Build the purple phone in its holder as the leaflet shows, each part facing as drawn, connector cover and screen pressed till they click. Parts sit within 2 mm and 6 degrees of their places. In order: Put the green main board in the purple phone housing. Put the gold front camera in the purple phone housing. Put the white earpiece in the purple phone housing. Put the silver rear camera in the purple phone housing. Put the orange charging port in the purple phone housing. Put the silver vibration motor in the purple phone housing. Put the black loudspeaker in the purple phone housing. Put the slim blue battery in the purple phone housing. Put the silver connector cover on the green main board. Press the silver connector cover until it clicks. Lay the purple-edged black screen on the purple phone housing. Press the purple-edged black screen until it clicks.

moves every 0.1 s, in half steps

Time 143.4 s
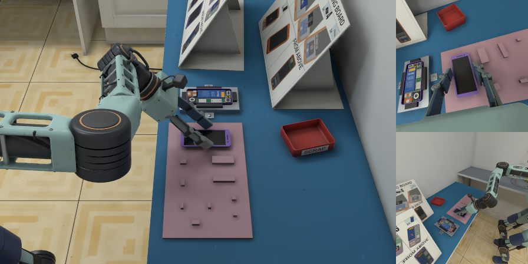C545 R508712464568573500500500400058e465638381

R501466513
R502452537e502478529
R507450567e504482558
R508466591e499494585
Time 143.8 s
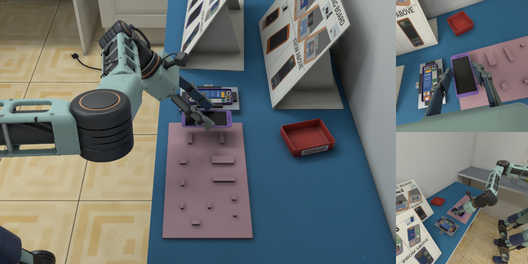C545 R510702475568573500500500400058e466634388

R509482604e494504599
R509500602
R508514598
R506528579e481526574
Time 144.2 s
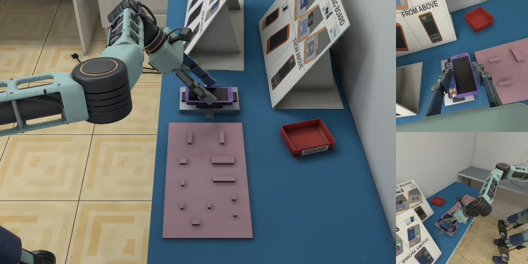C545 R511702497568574499499500400058e463635410

R503534556e483532552
R502532529e490524529
R501526513
R502514502
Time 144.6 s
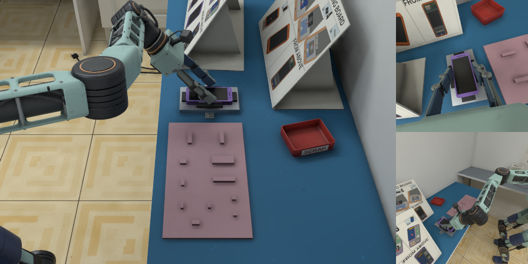C545 R512709503568573499499500400058e460640418

hold
hold
hold
R500500500500500500507
hold
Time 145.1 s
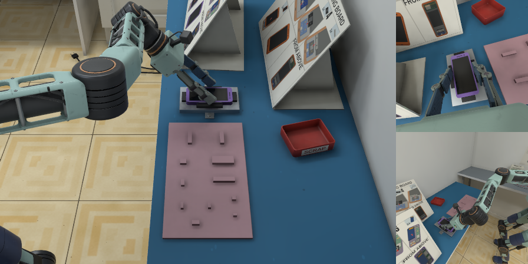C545 R512709503568573500500500400058e460640418

hold
hold
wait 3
R500496500
R500492500
